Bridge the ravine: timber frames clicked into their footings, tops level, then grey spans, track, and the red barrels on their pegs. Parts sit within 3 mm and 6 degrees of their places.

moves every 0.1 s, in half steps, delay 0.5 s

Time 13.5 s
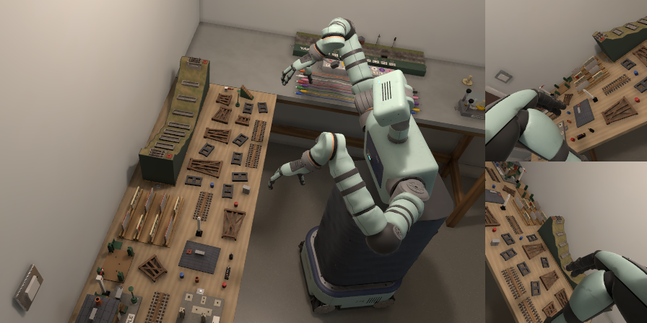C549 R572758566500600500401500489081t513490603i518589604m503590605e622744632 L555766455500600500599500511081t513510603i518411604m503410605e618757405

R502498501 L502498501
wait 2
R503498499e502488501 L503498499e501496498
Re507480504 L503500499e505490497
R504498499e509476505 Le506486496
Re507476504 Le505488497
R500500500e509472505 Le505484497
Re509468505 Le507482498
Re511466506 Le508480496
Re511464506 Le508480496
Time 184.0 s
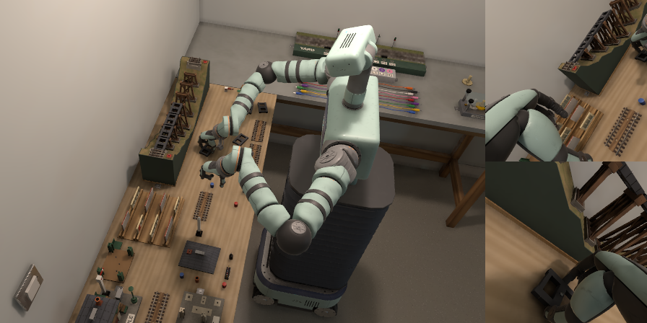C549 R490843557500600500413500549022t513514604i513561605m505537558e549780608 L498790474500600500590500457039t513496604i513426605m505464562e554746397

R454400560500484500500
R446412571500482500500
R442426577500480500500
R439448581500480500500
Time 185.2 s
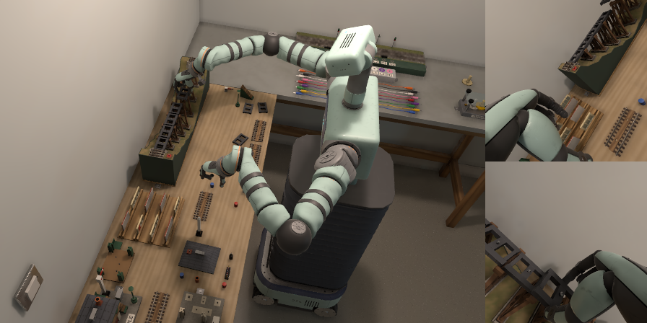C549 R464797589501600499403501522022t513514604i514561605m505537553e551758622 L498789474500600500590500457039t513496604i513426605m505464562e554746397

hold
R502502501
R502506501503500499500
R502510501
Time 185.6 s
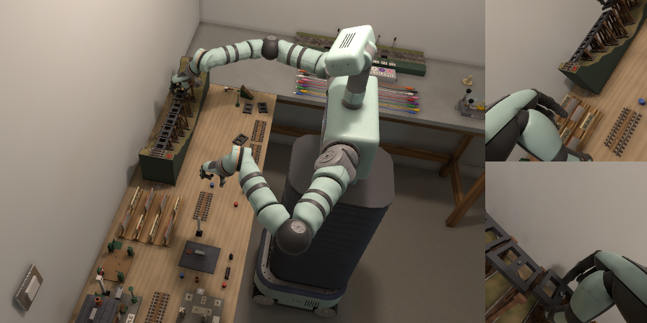C549 R461803593500600500402500519022t513514604i514561605m505537553e551762622 L498789474500600500590500457039t513496604i513426605m505464562e554746397

R503510499t502517497i501484496m500501499
R504508499
R504506501
hold
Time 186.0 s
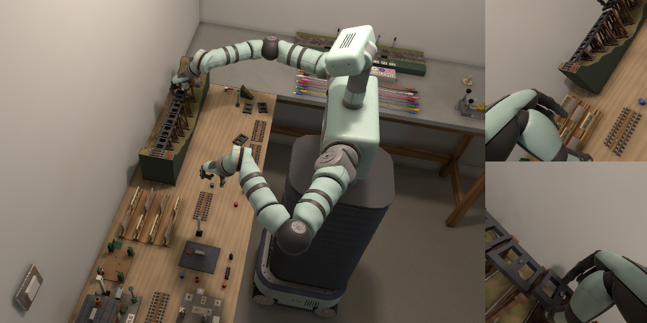C549 R460804593500600500402500519022t513514604i514561605m505537553e551762622 L498789474500600500590500457039t513496604i513426605m505464562e554746397

hold
hold
R502498501t501513498i501488498
R502496501t500504500i500496500
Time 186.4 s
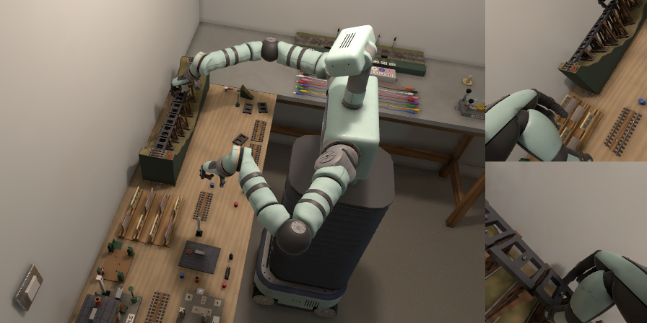C549 R461807593500600501402500519023t514514605i513561605m505538553e551763621 L498789474500600500590500457039t513496604i513426605m505464562e554746397

Rt500499500i500501500
R504494501t500499500i500501500 L502496501
R504492501t500499500i500502500
R504486501t500498500i500502500
R509466499t500495500i500506500m500500502
R523450495500504500500t500496500m500499505e504470512
R554458484500510500500t500498500
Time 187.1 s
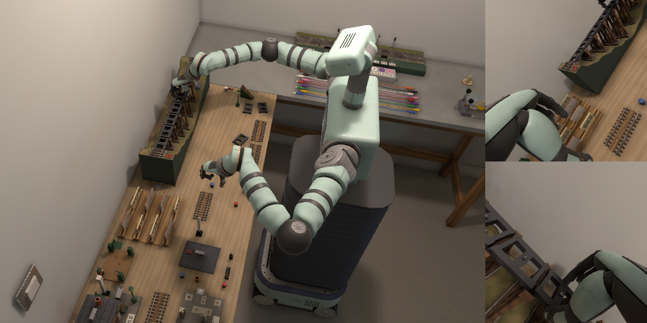C549 R460807593500600501402500519025t513513605i512562605m505538552e551763621 L498789474500600500590500457039t513496604i513426605m505464562e554746397

R584480476500516500500m500500505
R601508471498520499500i501501500m500500505
R608536467498520499500
R608556467499520497500t499501500m500499503
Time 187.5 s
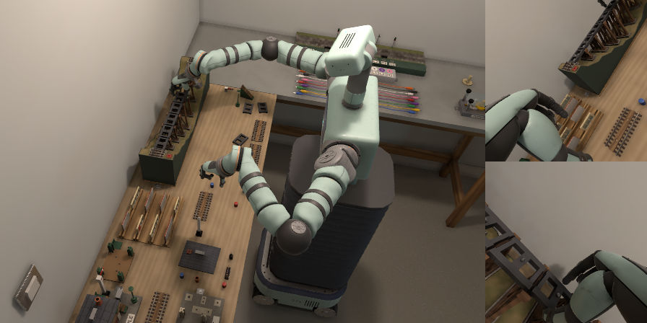C549 R461804593500600501402500519029t513510605i512566605m505538553e551762622 L498789474500600500590500457039t513496604i513426605m505464562e554746397

R606564468499522497500
R604570468501522498500m500500501
R602574467501520498500
R599578470499518497500
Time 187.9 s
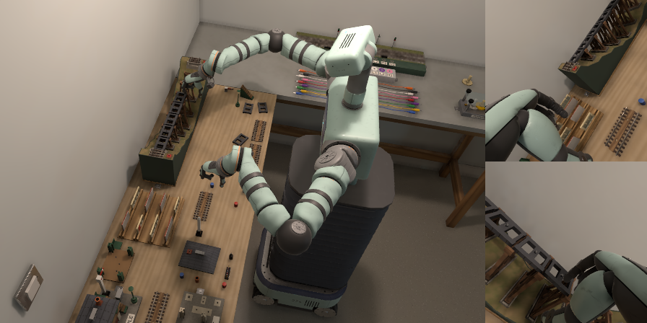C549 R477799588499600501404499530032t513508605i512569605m505537559e557758630 L498789474500600501590500457039t513496604i513426605m505464562e554746397

R594580471499518497500
R582574475500516500500
R563562481500512500500
R542546487501508498500
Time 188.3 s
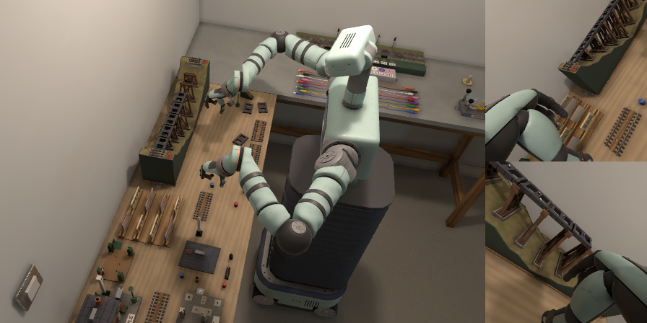C549 R499813581499600500410499544031t513509605i513570605m505536562e562762634 L498789474500600500590500457039t513496604i513426605m505464562e554746397

R526530492501504498500
R511514498
R504502499498502499500
R502498501
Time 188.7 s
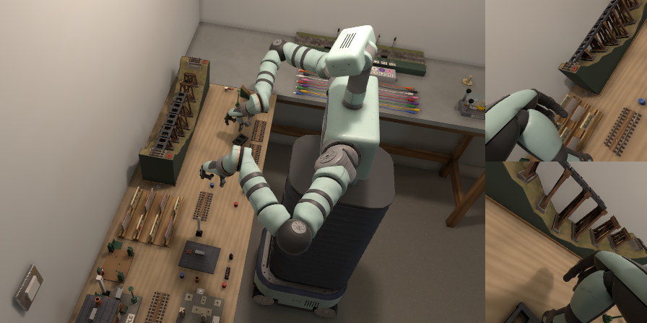C549 R519830575499600500417499556032t513509605i513570605m505537562e562773632 L498789474500600500590500457039t513496604i513426605m505464562e554746397

R502498501500500500500
R502498501
R502506501
R504514499
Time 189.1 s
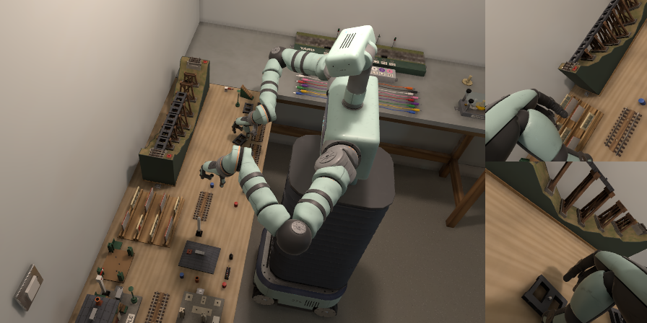C549 R525838573500600501419500559032t513509605i513570605m505537562e563779630 L498789474500600500590500457039t513496604i513426605m505464562e554746398

R504520499
R504522501
R501516503
R502510501
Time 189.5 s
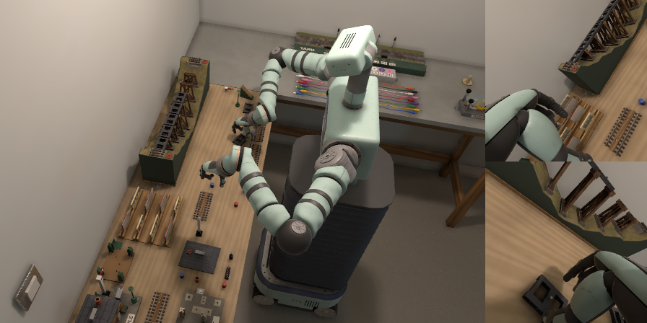C549 R525838573500600500419500559032t513509605i513570605m505537562e563779630 L498789474500600500590500457039t513496604i513426605m505464562e554746398

R502504501
R502500501
hold
hold
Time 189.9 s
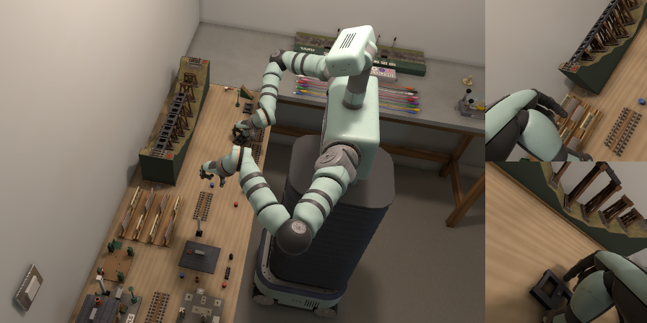C549 R526843573500600500419500559032t513509605i513570605m505537562e563782629 L498789474500600500590500457039t513496604i513426605m505464562e554746397

Rt501504500i500495500
Rt500504500
hold
Rt500504500i500495500
Rt500504500i500495500
Rt500504500i500495500
Rt500505500i500495500
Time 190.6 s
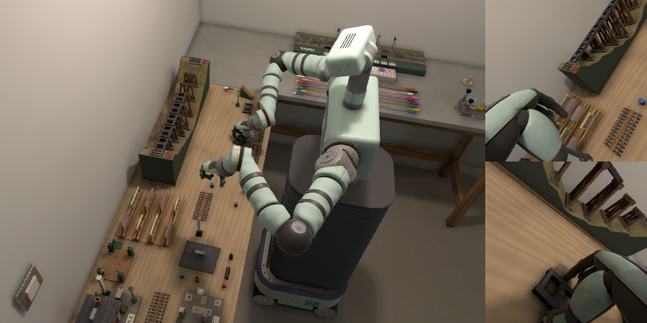C549 R525844573500600500419500559031t512509605i513570605m505537562e564782629 L498789474500600500590500457039t513496604i513426605m505464562e554747398

Rt500501500i500499500
Rt501507499i501493499m500500499
Rt501513497i502487497m500500497
Rt501517497i502483496
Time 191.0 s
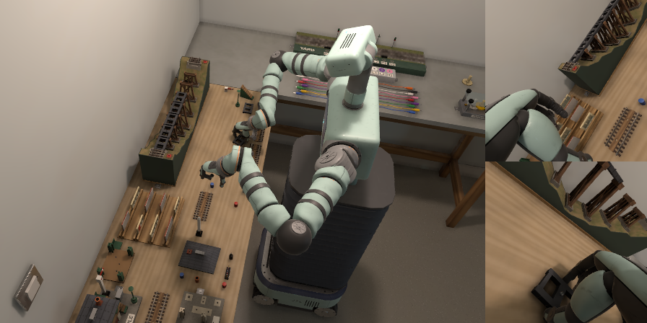C549 R525844573500600500419500559025t513513605i513564606m505537562e564782629 L498789474500600500590500457039t513496604i513426605m505464562e554747398

Rm500500497
Rt501516497i502483496m500500497
hold
Rm500500497
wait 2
R497484503500498500500i501483496m500500498e495484503
R489464509500496500500
R472444520500494500500
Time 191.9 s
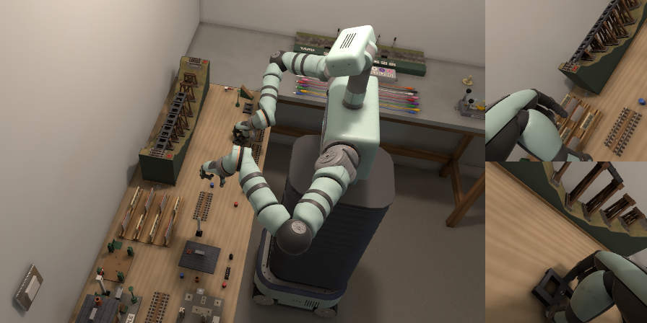C549 R525844573500600500419500559022t513515604i513562605m505537557e564782629 L498789474500600500590500457039t513496604i513426605m505464562e554747398

R454430529500490500500m500501498
R438422538500486500500
R428420545500484500500
R422422550499484502500
R419426551499484502500
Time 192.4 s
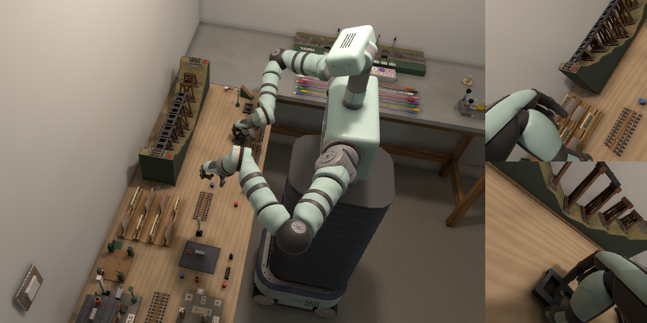C549 R524841574500600500419500558022t513515604i513562605m505537554e563779630 L498789474500600500590500457039t513496604i513426605m505464562e554746398

R417428550500482500500
R417432552500482500500
R414436553501482503500
R414442553501480503500
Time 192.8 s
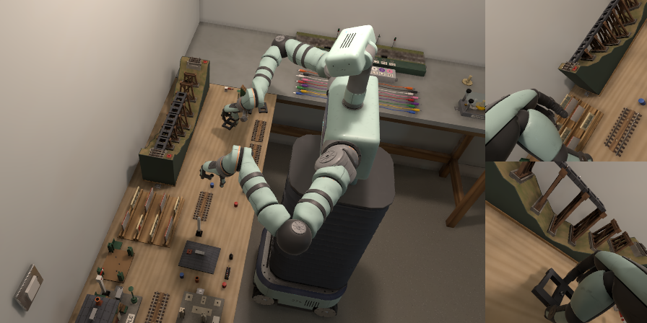C549 R511825581501600500413500550022t513515604i512562605m505538553e565767635 L498789474500600500590500457039t513496604i513426605m505464562e554746397

R414450553499480502500
R417462552499482502500
R428484545501486503500
R444504536501488503500
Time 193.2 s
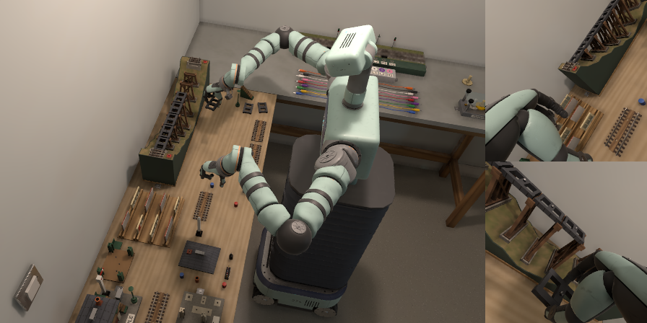C549 R492810593501600500408501538022t513515604i512562605m505538553e566758638 L498789474500600500590500457039t513496604i513426605m505464562e554746397

R468518521502492501500
R489524509
R499518502
hold
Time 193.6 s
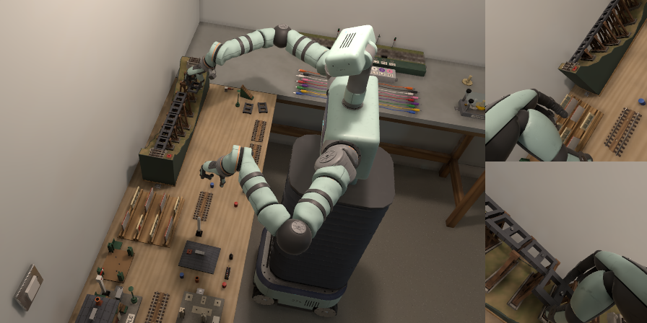C549 R473799604501600499403501525022t513515604i512562605m505538553e562756634 L498789474500600500590500457039t513496604i513426605m505464562e554746397

hold
hold
hold
R502502501499498502500
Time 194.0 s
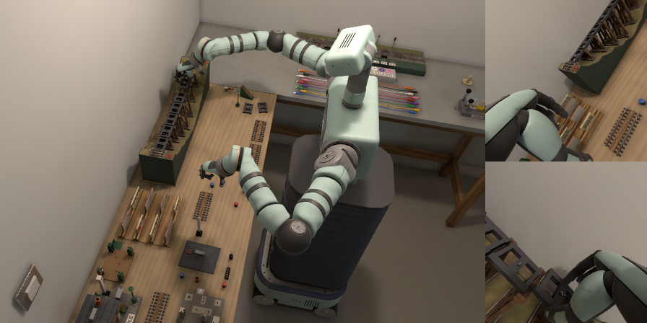C549 R464802610500600500402500519022t513515604i512562605m505538553e558759630 L498789474500600500590500457039t513496604i513426605m505464562e554746397

R502506501499496502500
R502510501
R503512499
R504508499
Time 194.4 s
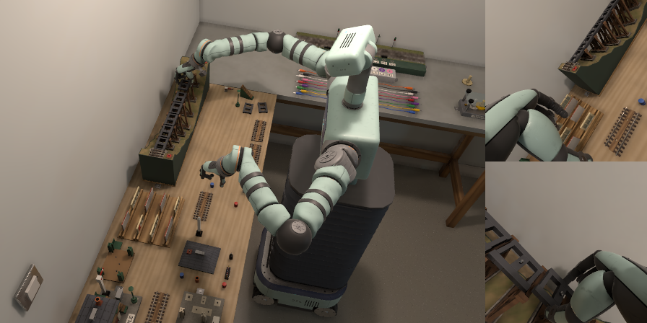C549 R464803609500600500402500519022t513515604i512562605m505538553e557759630 L498789474500600500590500457039t513496604i513426605m505464562e554746397

R504504501
R502502501
hold
hold
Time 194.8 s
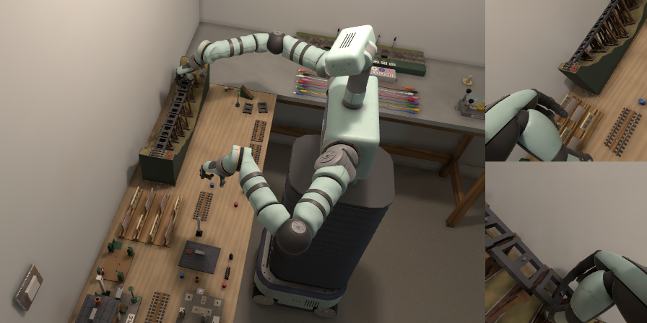C549 R464806609499600500402499517022t513515604i512562605m505538553e558761630 L498789474500600500590500457039t513496604i513426605m505464562e554746397

Rt500517496
Rt500513498i502487498
R504498501t500504500i501496500
R504496501t500499500i500501500
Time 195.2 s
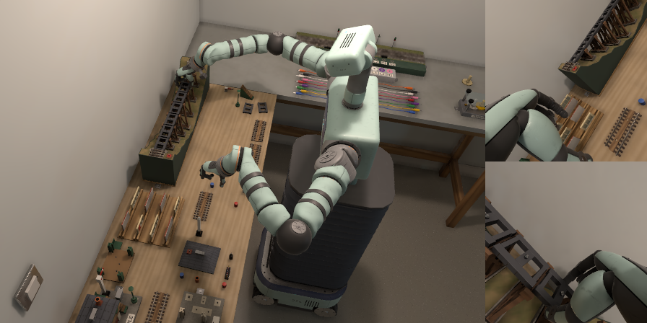C549 R464807609499600500402499517022t513515604i512562605m505538553e558761630 L498789474500600500590500457039t513496604i513426605m505464562e554746397

R502494501i500501500
Rt500498500i499501500
R502492501t501498500i500502500
R506486500t501494500i500506500m500500501
R517468499t500491500i500510500m500499505e507478511
R532452498t500493500m500498506
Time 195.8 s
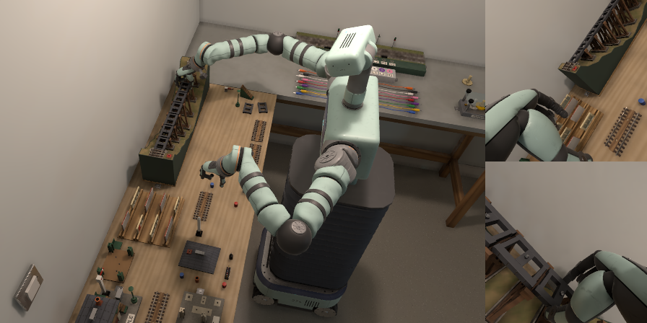C549 R464807609499600500402499517024t512514605i513563605m505538553e558761630 L498789474500600500590500457039t513496604i513426605m505464562e554746397

R569456502m500499506
R604472504i501501500m500500505
R627496505
R633518507m500500502
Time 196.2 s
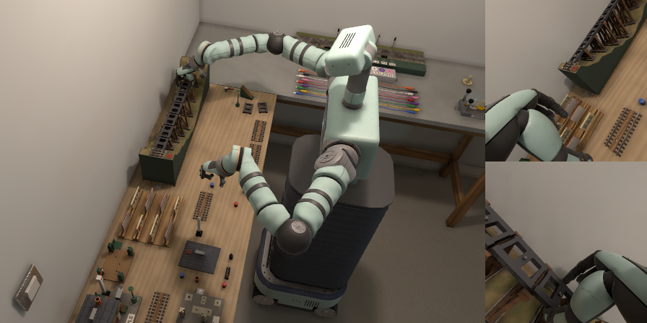C549 R464806610499600500402499517028t513511605i512566605m505538553e558761630 L498789474500600500590500457039t513496604i513426605m505464562e554746397

R628536510m500500501
R623550510m500500501
R618562513
R611572516
